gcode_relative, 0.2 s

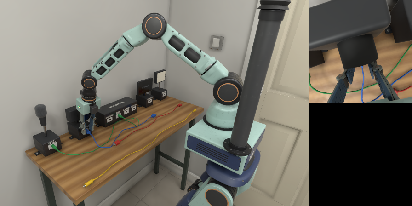R 591 271 65, 23 -1 -97, 0 -100 1, 34. Base. Camera -203 752 622, 56 -72 -42, -77 -63 4

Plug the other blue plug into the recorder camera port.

G91 G1 X-10.1 Y-4.5 Z26.0 A0.0 B0.0 C-1.0 S33.9
